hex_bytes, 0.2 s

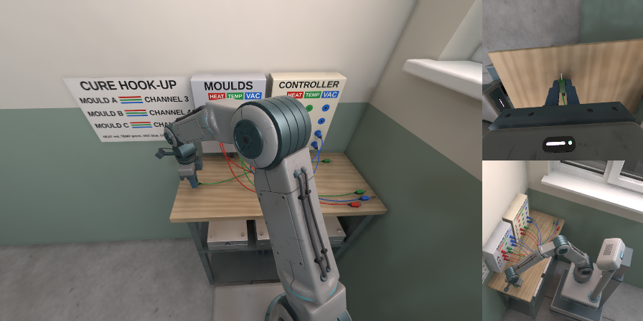R -178 513 462, 4 100 0, -6 0 100, 13. Base. Camera 539, 0 65 76, 100 0 0

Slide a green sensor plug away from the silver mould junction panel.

791619814800800800FFF800800800
